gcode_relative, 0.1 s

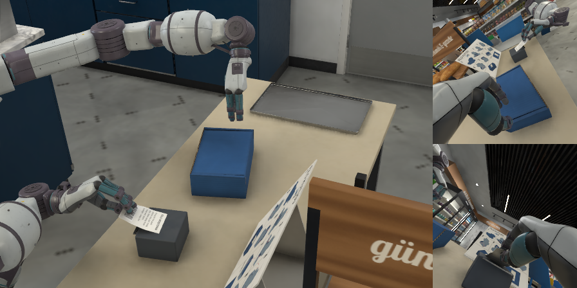R 714 -67 111, 88 0 -47, 47 0 88, 0, tips 21 52 153, 30 67 155, 6 69 154. L 916 386 154, 0 0 -100, -20 98 0, 30, tips 22 -33 153, 30 -83 155, 6 -84 155. Base. Camera 1236 -1097 1084, -21 80 -57, 97 22 -4

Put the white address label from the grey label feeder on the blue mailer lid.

T1 G91 G1 X-5.0 Y4.3 Z19.9 A-0.2 B-1.7 C0.1 S0.0
T2 G91 G1 X0.0 Y0.0 Z0.0 A0.0 B0.0 C0.0 S30.0
